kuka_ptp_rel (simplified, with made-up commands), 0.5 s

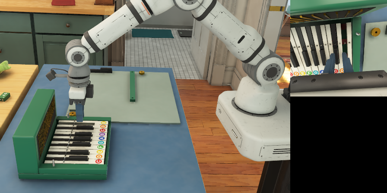R joints -4 46 80 0 54 10, 695 47 964, 0 0 -100, -10 -99 0, 18. Torso joints 551. Camera 647 1046 1571, -15 -87 -47, -99 14 5

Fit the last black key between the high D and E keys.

PTP_REL {A1 11.34, A2 -2.73, A3 4.02, A4 -0.05, A5 -1.28, A6 -11.32}
